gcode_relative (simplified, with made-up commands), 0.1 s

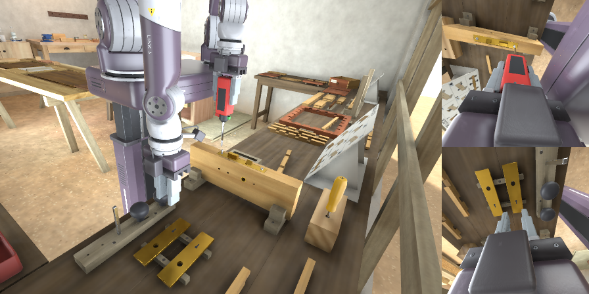R 243 -253 152, 0 -1 -100, -100 1 0, 28. L 213 12 328, 0 -1 -100, -100 1 0, 46. Base. Camera 564 -549 504, -47 75 -45, 82 56 7

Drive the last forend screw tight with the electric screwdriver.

T2 G91 G1 X0.3 Y0.0 Z-2.9 A0.0 B0.0 C0.0 S36.1
